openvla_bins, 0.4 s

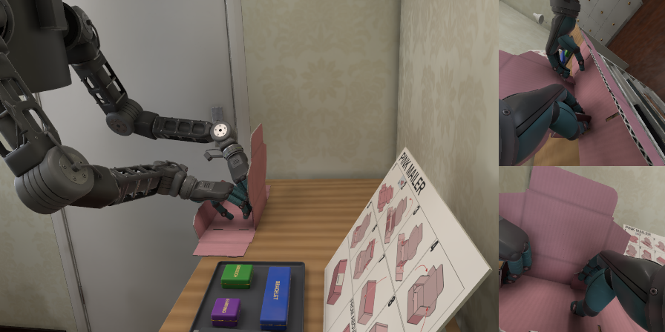R -30 125 1091, 56 72 40, 80 -35 -49, 43, tips 15 17 124, 22 75 125, 4 75 125, -12 77 122. L 9 96 1238, 49 83 27, -7 -27 96, 0, tips 16 -43 122, 20 -55 123, 4 -55 123, -12 -54 120. Base. Camera 1283, -7 -96 -28

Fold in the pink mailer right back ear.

129 128 128 126 130 127 118 128 128 128 127 129 128 127 129 128 128 128 128 128 128 128 128 128 128 0 128 128 128 128 128 128 128 128 128 128 128 128 128 128 128
